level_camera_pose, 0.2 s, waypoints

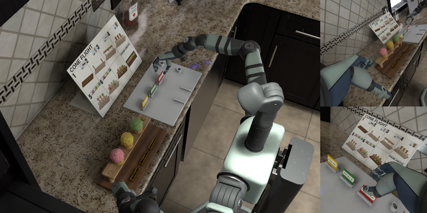R 29 1404 1299, -24 90 -38, -95 -13 29, 30, tips 13 18 104, 18 60 105, 3 61 105, -11 60 102. L -78 1247 578, 29 91 29, 71 0 -70, 81, tips 13 10 103, 18 -89 104, 3 -90 105, -11 -90 102. Base. Camera 1506, 2 79 61, 100 -2 0
R507851575476590462405487529030t500500500i500500500m500500500r500500500 L481812394529591529571500430081t500500500i500500500m500500500r500500500 B500500500

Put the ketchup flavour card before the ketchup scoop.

R509852581477589462405487528026t500505500i500497500m500500499r500499500
